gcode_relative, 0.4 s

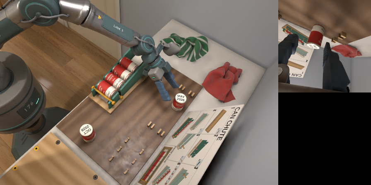R 811 255 107, 70 -9 -71, 13 99 -1, 72. Base. Camera 786 -282 885, -13 50 -86, 94 33 5

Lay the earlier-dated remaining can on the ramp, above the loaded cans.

G91 G1 X21.7 Y-4.5 Z-21.9
